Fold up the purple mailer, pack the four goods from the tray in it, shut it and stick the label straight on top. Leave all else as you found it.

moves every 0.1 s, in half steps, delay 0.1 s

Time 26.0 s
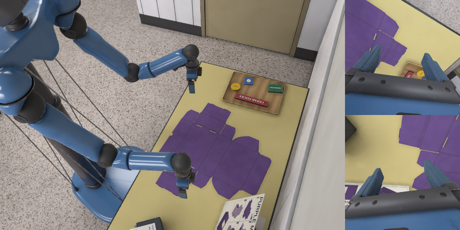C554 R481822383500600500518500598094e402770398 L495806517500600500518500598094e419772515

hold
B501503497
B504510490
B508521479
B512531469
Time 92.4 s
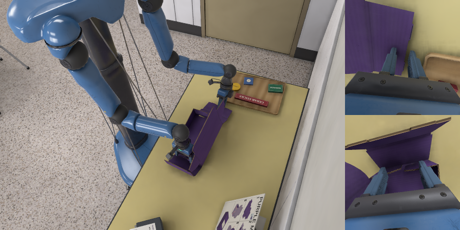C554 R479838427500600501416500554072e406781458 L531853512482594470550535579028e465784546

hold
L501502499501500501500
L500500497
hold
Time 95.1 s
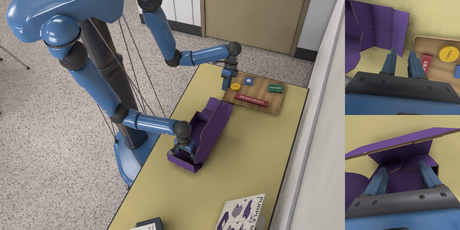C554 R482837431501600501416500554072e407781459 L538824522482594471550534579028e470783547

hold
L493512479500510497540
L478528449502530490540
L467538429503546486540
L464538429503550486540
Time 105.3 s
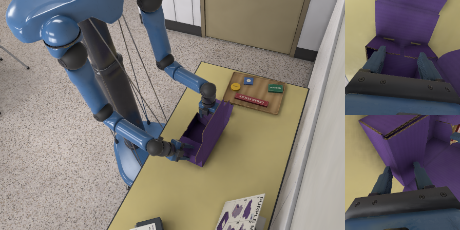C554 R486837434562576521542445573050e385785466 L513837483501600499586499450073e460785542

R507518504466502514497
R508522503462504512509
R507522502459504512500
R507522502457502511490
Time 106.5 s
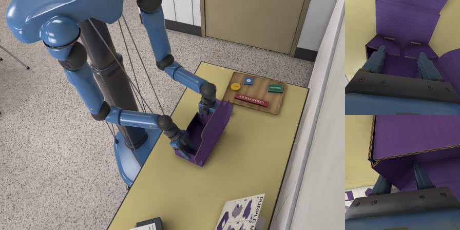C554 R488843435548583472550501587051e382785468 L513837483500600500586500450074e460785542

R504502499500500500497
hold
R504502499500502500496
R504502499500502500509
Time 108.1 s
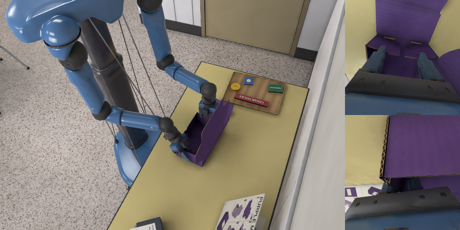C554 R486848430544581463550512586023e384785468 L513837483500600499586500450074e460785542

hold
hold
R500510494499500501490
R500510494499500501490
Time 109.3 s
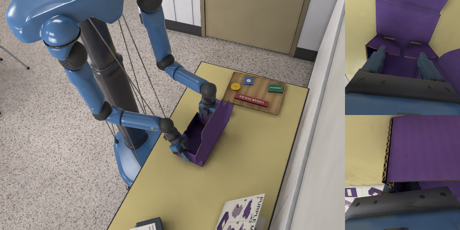C554 R485849430543582463550512586017e384785468 L513837483500600500586500450074e460785542

hold
hold
R501508496494502503500
hold
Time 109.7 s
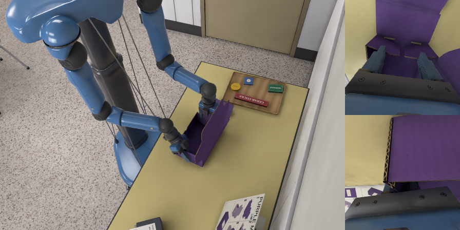C554 R485849430544582464549511586017e384785468 L513837483500600500586500450074e460785542

hold
R501510496494502503506
R501512496
R501518496
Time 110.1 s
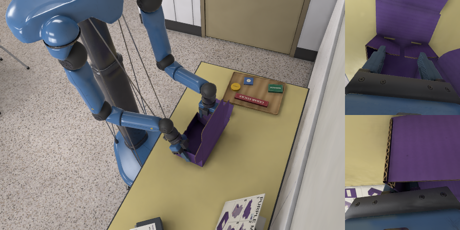C554 R485849430544582464550511586016e384785468 L513837483500600500586500450074e460785542

R501526496
R500532497
R499536496
R499540496
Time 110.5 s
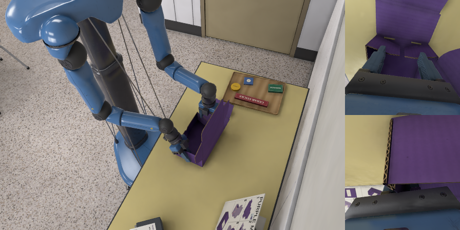C554 R485849430544582464549511586018e384785468 L513837483500600500586500450074e460784542

R500540494
R501540496494500503506
hold
hold
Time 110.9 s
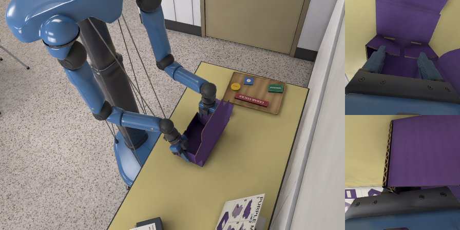C554 R485850430543583464549512586018e385785467 L513837483500600500586500450074e460784542

hold
hold
R503536494493502498510
hold
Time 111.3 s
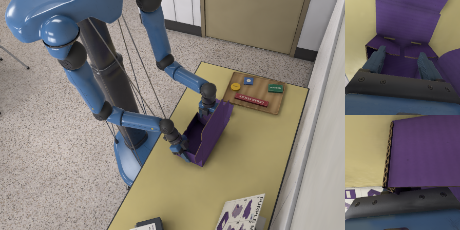C554 R485850430542583464549512586024e385785467 L513837483500600500586500450074e460785542

R503534494
hold
hold
R503532494493502496492
hold
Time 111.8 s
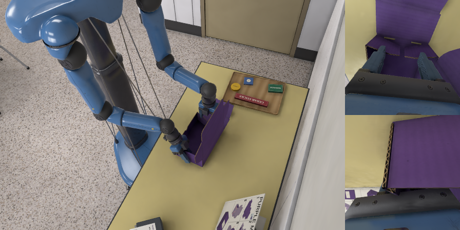C554 R485851430541584465548512587028e385785467 L513837483500600500586500450074e460785542

R503532494493504496500
hold
hold
hold
R503508492492504497519
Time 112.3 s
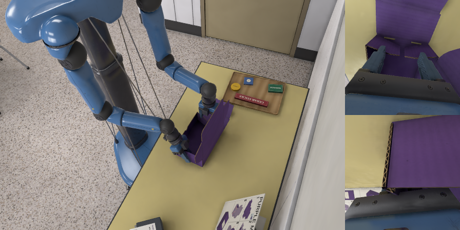C554 R485851430542584466548512587021e385785467 L513837483500600500586500450074e460785542

R503480494493504496500
R506446494494504491500
R507420499500502492500
R504414501503502494500
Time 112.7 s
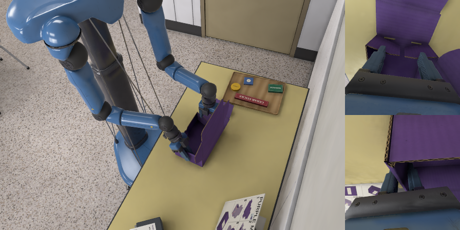C554 R485840430544583465550510586040e382785468 L513837483500600500586500450074e460785542

R506422500504502496500
R506454500503500497500
R506486500
hold
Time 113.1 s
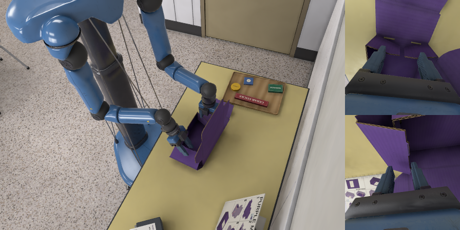C554 R485828431545583466550507586040e381785468 L513837483500600499586500450074e460785542

hold
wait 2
R506504497
hold
R504504499
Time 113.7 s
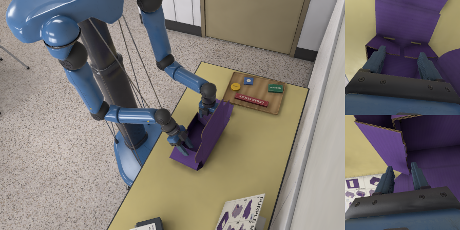C554 R485829430546582466550508586040e382785468 L513837483500600499586500450074e460785542

hold
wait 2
R501504496516500499510
R499504490531498495500
R497504489534498492500
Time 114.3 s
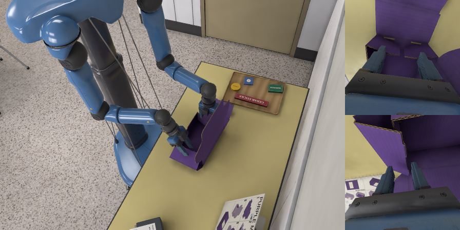C554 R485829430547584473550500587040e382785468 L513837483500600499586499450074e460785542

R496504490534500492500
R497504489534500492500
R496502487534498492500
R496502487534498492500
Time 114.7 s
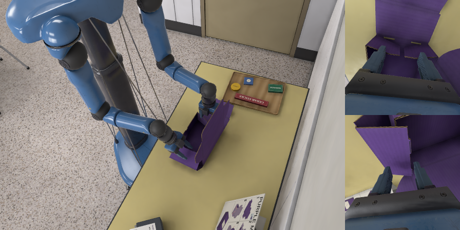C554 R484829428553585496548474583050e383785467 L513837483500600499586500450074e460785542

R495504486534498492500
R492510480531498489500
R489516474531500486500
R489520474530500485500
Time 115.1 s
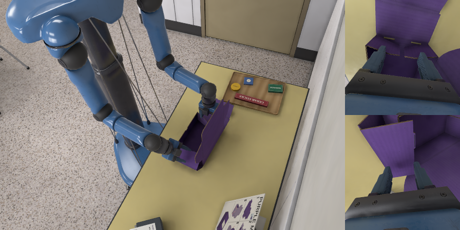C554 R481830424559579518544450575050e386785465 L513837483500600499586500450074e460785542

R493522479526500486500
R503524497520500489500
R512526516513502493500
R522518531
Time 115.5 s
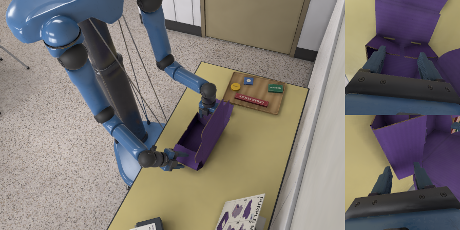C554 R480835422567567531538433564050e388785462 L513837483500600499586499450074e460785542

R528510543
R533516554496498504500
R536526557490498510500
R530538549484498515500
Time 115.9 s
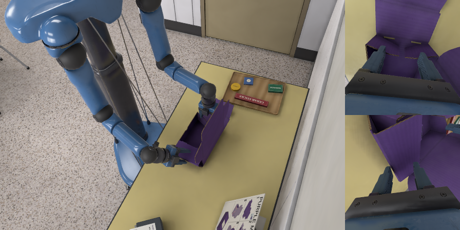C554 R484832428567569527539436566047e386785465 L512837483501600500586499449074e460784541

R522550534477498519500
R514556520469500519500
R510562510463502519500
R508568506459502518500
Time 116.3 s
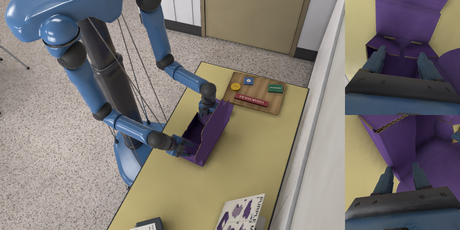C554 R487832434559580510545457578045e384785467 L513837483500600499587499450074e460784542

R510506493501500501500 L509506494501500501500
R519478488521498490494
hold
R499498504499500499500
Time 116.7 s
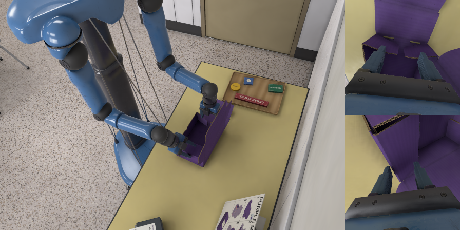C554 R489834433557582508546461579050e385785467 L514837482500600499587500451075e460785542

hold
hold
hold
R503516503494500506505
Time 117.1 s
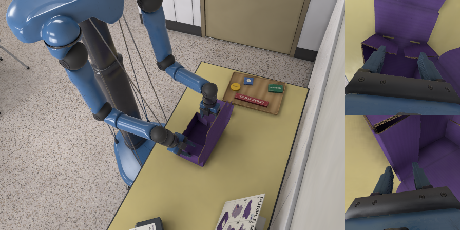C554 R488833434557582506546461580045e384785467 L514837482500600499587500450075e461785541

R501530507487498510500
R500532508480498508500
R501528507474502508500
R503522503470502507500
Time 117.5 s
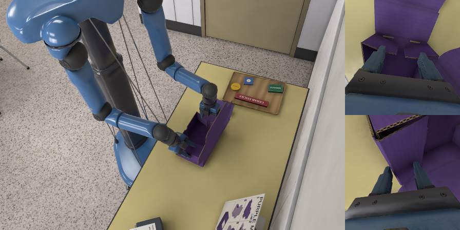C554 R488838434553585496548474584050e383785468 L514837482500600499587500450075e460785541

R503518500470502504500
R503516500470502504500
R503516500472502505500
R503510500483502503500
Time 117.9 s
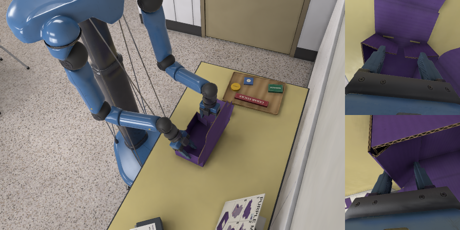C554 R488842435549584476550496586050e382785468 L514837482500600499587500450075e460785541

hold
hold
R496506493501500501490
R490512484500500500490
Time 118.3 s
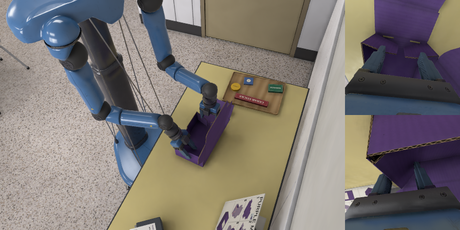C554 R488842435549583471551500586050e382785468 L514837482500600499587500450075e460784541

R490516481496500501490
R492516483493500504476
R495516486490500507500
R497518489486500508500
